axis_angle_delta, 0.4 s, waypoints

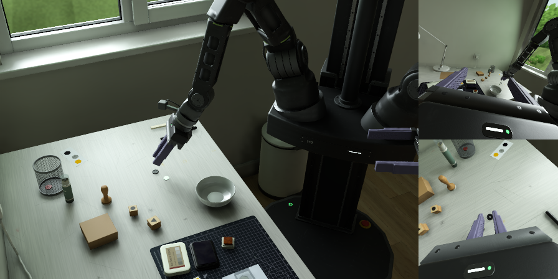R 349 -517 59, 24 -48 -85, -89 -46 0, 24. L 433 108 332, 25 -97 -7, -97 -25 1, 110. Camera 1405 71 1025, -75 -29 -60, -37 93 0

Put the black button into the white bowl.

right position: 0.6 -1.4 -4.5; gripper: 4.0
left position: 0.0 0.0 0.0; rotation: 0.03 -1.00 0.04 0.1
